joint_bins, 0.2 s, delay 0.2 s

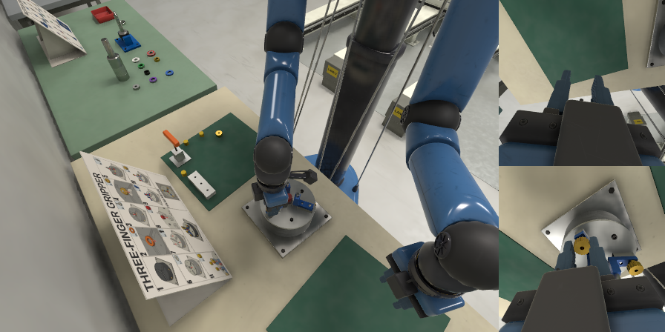R joints -39 30 58 0 -88 68, 494 115 131, 0 0 -100, -49 -87 0, 25. L joints 27 19 93 0 -111 -56, 490 427 223, 0 0 -100, -48 -88 0, 35. Torso joints 834. Base. Camera 730 320 763, -37 -44 -82, -72 69 -5

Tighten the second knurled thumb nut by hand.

128 129 127 128 128 212 40 128 128 128 128 128 128 94 128 128 128 128
